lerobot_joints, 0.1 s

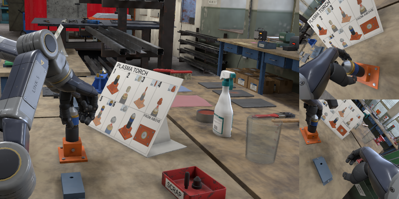R joints 60 66 -56 120 60 -96 27, 453 -220 218, 5 2 -100, 97 23 5, 31, tips 15 24 124, 23 69 125, 6 70 126, -10 40 66, -21 39 60. L joints 18 93 -96 86 56 -83 92, 568 59 133, 0 -1 -100, -94 -34 0, 51, tips 15 -14 124, 23 -79 126, 6 -80 125, -10 -40 66, -22 -39 59. Torso joints 615. Base. Camera 26 -1096 527, 58 78 -25, 81 -59 4
{"right_j1.pos": 59.6, "right_j2.pos": 66.0, "right_j3.pos": -55.7, "right_j4.pos": 119.8, "right_j5.pos": 60.0, "right_j6.pos": -95.7, "right_j7.pos": 27.4, "right_grip.pos": 32, "right_thumb_x.pos": 14.7, "right_thumb_y.pos": 23.9, "right_thumb_z.pos": 124.5, "right_index_x.pos": 23.3, "right_index_y.pos": 69.5, "right_index_z.pos": 125.3, "right_middle_x.pos": 5.8, "right_middle_y.pos": 69.9, "right_middle_z.pos": 125.5, "right_ring_x.pos": -10.0, "right_ring_y.pos": 40.3, "right_ring_z.pos": 65.8, "right_little_x.pos": -21.1, "right_little_y.pos": 39.0, "right_little_z.pos": 59.8, "left_j1.pos": 17.9, "left_j2.pos": 93.3, "left_j3.pos": -96.5, "left_j4.pos": 86.1, "left_j5.pos": 56.3, "left_j6.pos": -83.2, "left_j7.pos": 92.2, "left_grip.pos": 53, "left_thumb_x.pos": 15.1, "left_thumb_y.pos": -13.7, "left_thumb_z.pos": 124.5, "left_index_x.pos": 23.3, "left_index_y.pos": -79.2, "left_index_z.pos": 125.7, "left_middle_x.pos": 6.1, "left_middle_y.pos": -79.8, "left_middle_z.pos": 125.4, "left_ring_x.pos": -9.5, "left_ring_y.pos": -40.2, "left_ring_z.pos": 65.6, "left_little_x.pos": -21.5, "left_little_y.pos": -39.4, "left_little_z.pos": 59.3, "t1.pos": 615.4, "forward.pos": 0.0, "left.pos": 0.0, "turn_left.pos": 0.0}

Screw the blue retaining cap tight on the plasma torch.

{"right_j1.pos": 59.5, "right_j2.pos": 66.2, "right_j3.pos": -55.5, "right_j4.pos": 119.8, "right_j5.pos": 60.2, "right_j6.pos": -95.8, "right_j7.pos": 27.4, "right_grip.pos": 32, "right_thumb_x.pos": 14.8, "right_thumb_y.pos": 23.4, "right_thumb_z.pos": 124.5, "right_index_x.pos": 23.3, "right_index_y.pos": 69.5, "right_index_z.pos": 125.3, "right_middle_x.pos": 5.8, "right_middle_y.pos": 70.2, "right_middle_z.pos": 125.5, "right_ring_x.pos": -10.0, "right_ring_y.pos": 40.3, "right_ring_z.pos": 65.9, "right_little_x.pos": -21.5, "right_little_y.pos": 39.0, "right_little_z.pos": 59.2, "left_j1.pos": 7.6, "left_j2.pos": 92.2, "left_j3.pos": -95.7, "left_j4.pos": 74.4, "left_j5.pos": 59.3, "left_j6.pos": -99.6, "left_j7.pos": 112.4, "left_grip.pos": 50, "left_thumb_x.pos": 15.1, "left_thumb_y.pos": -15.7, "left_thumb_z.pos": 124.5, "left_index_x.pos": 23.3, "left_index_y.pos": -77.2, "left_index_z.pos": 125.7, "left_middle_x.pos": 6.0, "left_middle_y.pos": -77.8, "left_middle_z.pos": 125.4, "left_ring_x.pos": -9.6, "left_ring_y.pos": -40.2, "left_ring_z.pos": 65.2, "left_little_x.pos": -21.4, "left_little_y.pos": -39.4, "left_little_z.pos": 59.4, "t1.pos": 614.0, "forward.pos": -0.1, "left.pos": 0.0, "turn_left.pos": 0.0}
